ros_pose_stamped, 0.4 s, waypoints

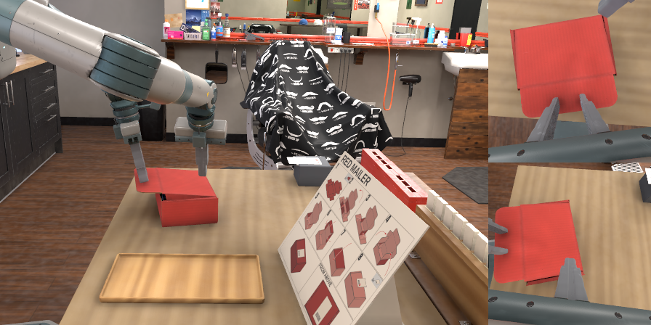R 610 -102 150, 10 41 -91, 95 -30 -3, 0. L 452 -12 115, 21 0 -98, 0 -100 0, 44. Base. Camera 397 -1377 594, 24 92 -31, 97 -24 3
right_pose: {position: {x: 0.6105, y: -0.1019, z: 0.1504}, orientation: {x: -0.788, y: -0.576, z: -0.166, w: 0.139}}
right_gripper: {position: 0.0000}
left_pose: {position: {x: 0.4517, y: -0.0117, z: 0.1151}, orientation: {x: -0.995, y: 0.001, z: -0.104, w: 0.002}}
left_gripper: {position: 0.0442}
base: {forward: 0.0000, left: 0.0000, turn_left: 0.000}

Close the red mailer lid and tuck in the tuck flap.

right_pose: {position: {x: 0.6257, y: -0.0221, z: 0.1123}, orientation: {x: -0.687, y: -0.686, z: -0.170, w: 0.170}}
left_pose: {position: {x: 0.4496, y: -0.0112, z: 0.0961}, orientation: {x: -0.995, y: 0.002, z: -0.104, w: 0.001}}
left_gripper: {position: 0.0440}
